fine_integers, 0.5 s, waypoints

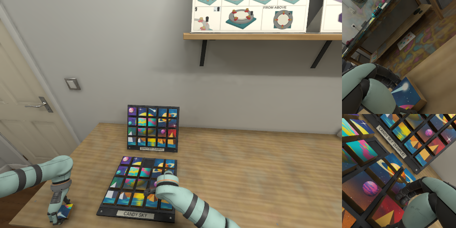R 401 49 44, -1 0 -100, 100 -1 -1, 51, tips 12 5 105, 18 68 105, 3 70 105. L 268 482 19, 0 0 -100, 98 18 0, 45, tips 13 -10 104, 18 -67 105, 3 -67 105. Base. Head 4 32. Camera 96 10 664, 83 6 -56, 8 -100 0
40139,4908,4409,-22295,-22060,72,5102,1243,515,10472,1781,6798,10541,339,6957,10536,26842,48167,1890,-20163,-24064,16,4507,1274,-953,10448,1789,-6699,10545,336,-6740,10537,0,0,0,757,5660

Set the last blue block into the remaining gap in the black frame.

39911,4139,7768,-21510,-22801,108,6167,1243,219,10472,1782,7665,10543,325,7640,10533,25079,44869,6516,-18916,-25067,9,2995,1366,-2702,10244,1691,-5606,10425,338,-5948,10429,3,2,0,743,5643
